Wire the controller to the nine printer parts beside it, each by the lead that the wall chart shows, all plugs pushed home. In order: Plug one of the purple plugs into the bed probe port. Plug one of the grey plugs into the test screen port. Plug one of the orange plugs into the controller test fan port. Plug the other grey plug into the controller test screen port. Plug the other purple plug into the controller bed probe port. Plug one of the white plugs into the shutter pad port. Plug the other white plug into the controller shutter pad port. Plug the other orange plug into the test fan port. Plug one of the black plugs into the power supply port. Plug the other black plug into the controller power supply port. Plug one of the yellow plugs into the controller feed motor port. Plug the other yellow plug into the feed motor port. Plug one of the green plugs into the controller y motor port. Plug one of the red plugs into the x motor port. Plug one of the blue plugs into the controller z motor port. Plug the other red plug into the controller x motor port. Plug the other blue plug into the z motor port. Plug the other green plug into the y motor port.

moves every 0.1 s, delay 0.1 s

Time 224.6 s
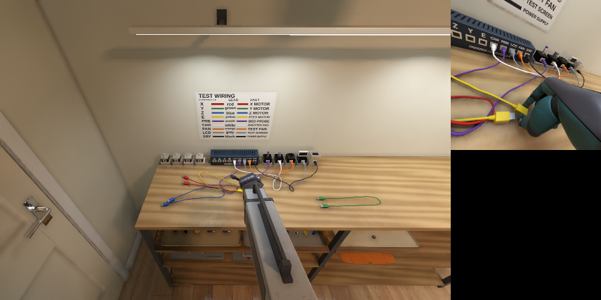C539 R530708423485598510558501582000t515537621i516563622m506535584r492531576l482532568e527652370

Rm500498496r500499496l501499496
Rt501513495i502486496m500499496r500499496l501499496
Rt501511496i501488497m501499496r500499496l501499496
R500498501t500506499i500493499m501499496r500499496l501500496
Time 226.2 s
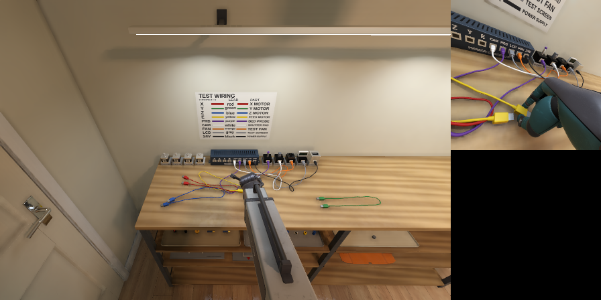C539 R530707423485598510558500582000t515535622i516562622m507532572r492529566l483531557e527651370

R502489502500493500500
R504491502500487500500
R505495503500481500500
R507497504500475500500t501508498i501494499r500501497
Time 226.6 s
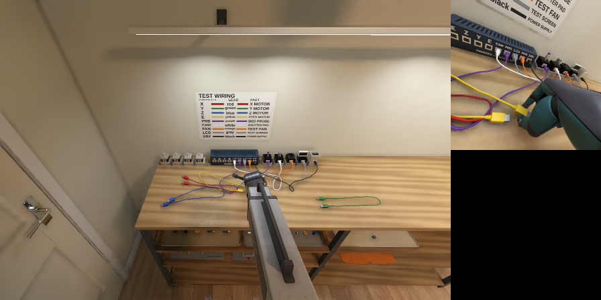C539 R531704423484598508545500589000t515535622i516562622m507532572r492529566l483531557e530648370

R508499505500471500500t501509497i501492498m500500499
R509500505500469500500t501511496i501490497r500500497
R509500504500468500500t501513496i501488497
R509500504500469501500t502514495i502486497m500500499l501500500
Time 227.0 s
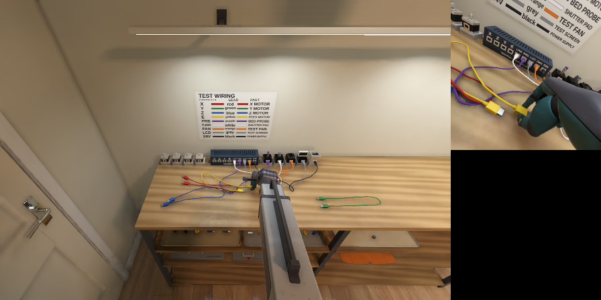C539 R535703425483599500504501600000t515536622i516562622m507532571r492529565l483531557e542648372

R508500504500470501500t502516494i502484496
R508500505500470501500t502515494
R508500505500469501500
R508500505500469500500l500500501
